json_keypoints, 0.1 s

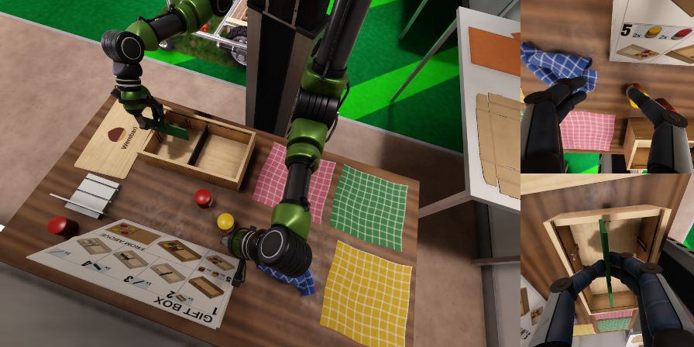R 372 -166 158, -12 14 -98, -94 -33 7, 0, tips 0 -9 144, 12 7 146, -12 8 146. L 528 310 155, 0 0 -100, 26 -97 0, 59, tips 0 39 145, 12 -37 146, -12 -37 146. Base. Camera 590 344 813, -38 -18 -91, -57 82 7
{"right": {"points": [386.8, -182.8, 276.0, 381.9, -162.9, 157.3, 363.0, -169.4, 158.7], "thumb": [0.0, -8.5, 144.1], "index": [11.5, 7.4, 146.0], "middle": [-11.5, 7.6, 146.1]}, "left": {"points": [527.3, 310.3, 274.5, 537.7, 272.0, 154.6, 517.5, 348.5, 154.5], "thumb": [0.0, 38.8, 145.3], "index": [11.5, -37.4, 146.5], "middle": [-11.5, -37.4, 146.5]}, "base": [0.0, 0.0, 0.000]}

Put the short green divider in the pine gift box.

{"right": {"points": [372.9, -178.9, 271.0, 367.5, -158.7, 152.4, 348.7, -165.3, 153.8], "thumb": [0.0, 11.0, 133.1], "index": [11.5, -9.3, 138.2], "middle": [-11.5, -9.8, 137.6]}, "left": {"points": [527.7, 310.1, 274.4, 538.1, 271.6, 154.4, 517.8, 348.5, 154.4], "thumb": [0.0, 39.4, 145.2], "index": [11.5, -37.8, 146.5], "middle": [-11.5, -37.8, 146.5]}, "base": [-0.1, 0.0, 0.000]}
